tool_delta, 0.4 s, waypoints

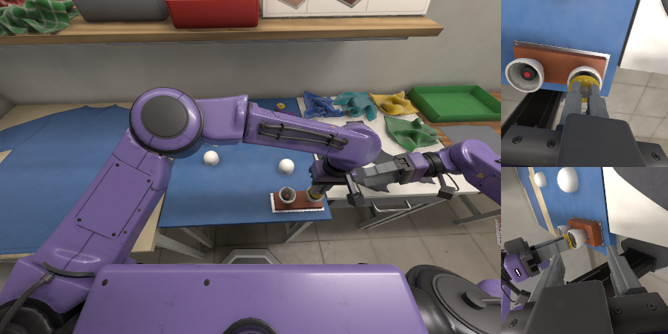R 364 450 249, -87 50 0, 50 87 0, 60. L 207 466 218, 0 100 0, 100 0 0, 12. Base. Head 0 57. Camera 566, 0 84 54, 100 0 0

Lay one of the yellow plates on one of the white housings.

R500500500 L501501510500500501497 B500500500 E501500
